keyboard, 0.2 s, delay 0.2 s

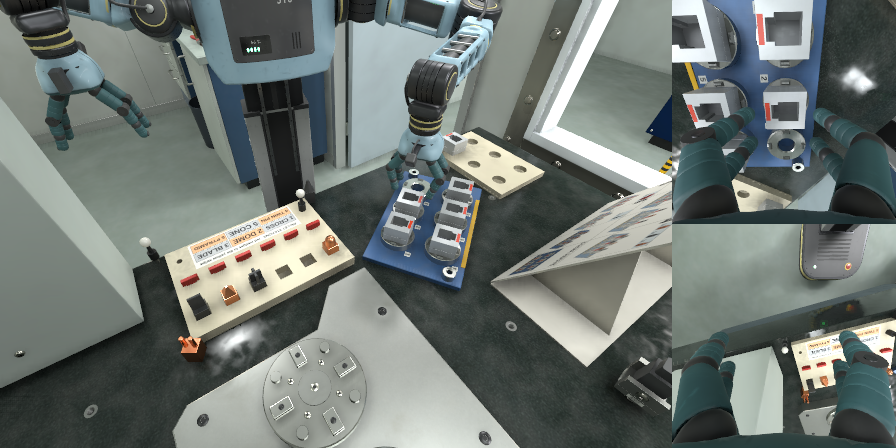R -425 297 535, 0 100 0, 96 0 29, 112, tips 19 -66 131, 19 66 131, -19 66 131, -19 -66 131. L 162 454 566, 1 100 0, -90 1 43, 60, tips 19 38 130, 19 -38 131, -19 -38 131, -19 38 131. Base. Camera 548, -2 71 70, 100 2 0

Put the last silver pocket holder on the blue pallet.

R> w1 L> d35 f2 w53 e7 thumb 0 0 1
